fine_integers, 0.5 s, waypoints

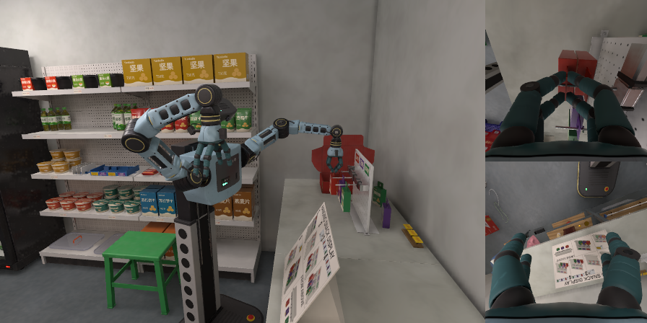R 303 -365 462, 0 0 -100, 0 100 0, 112, tips 19 -66 131, 19 66 131, -19 66 131, -19 -66 131. L 480 537 230, -3 0 -100, 93 37 -3, 0, tips 19 7 131, 19 -5 131, -19 -7 130, -19 5 131. Base. Camera 830 -1076 701, -49 83 -25, 87 50 -4
30263,-36475,46221,1,-31395,-9,11170,1859,-6587,13115,1857,6573,13120,-1857,6573,13120,-1857,-6571,13121,48020,53739,23025,-17457,-25849,265,0,1853,696,13074,1857,-538,13135,-1857,-715,13049,-1857,548,13052,0,0,0

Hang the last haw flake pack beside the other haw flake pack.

30276,-36470,46222,1,-31394,-17,11170,1859,-6583,13117,1857,6567,13123,-1857,6567,13123,-1857,-6567,13123,48035,53739,23032,-17472,-25839,249,1508,1853,1541,13100,1857,-1610,13074,-1857,-1565,13091,-1857,1496,13094,-1,6,0
